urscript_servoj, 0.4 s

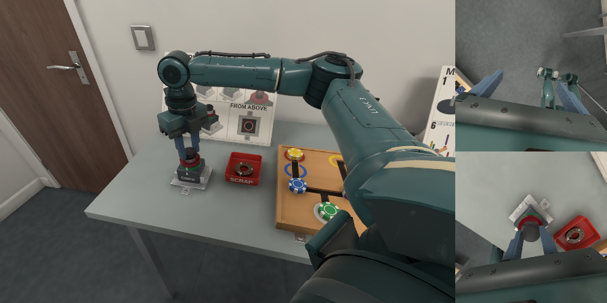R joints 99 45 -94 94 96 -92 40, 494 -227 953, 0 0 -100, 14 -99 0, 33. L joints -7 116 22 111 119 -93 29, 356 374 1073, 0 0 -100, 0 -100 0, 110. Torso joints 340. Base. Head -37 38. Camera 98 -52 1280, 62 -48 -62, -61 -79 0
servoj([1.7202, 0.7932, -1.6352, 1.6331, 1.6775, -1.6087, 0.7007]) # right
rq_move(178) # right
servoj([-0.1193, 2.0279, 0.3904, 1.9452, 2.0847, -1.6230, 0.5083]) # left
rq_move(0) # left
set_torso([0.340])
set_base([0.000, 0.000, 0.0000])
set_head([-0.6536, 0.6656])

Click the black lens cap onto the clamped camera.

rq_move(131) # right
set_base([0.000, 0.000, 0.0002])
set_head([-0.6513, 0.6658])
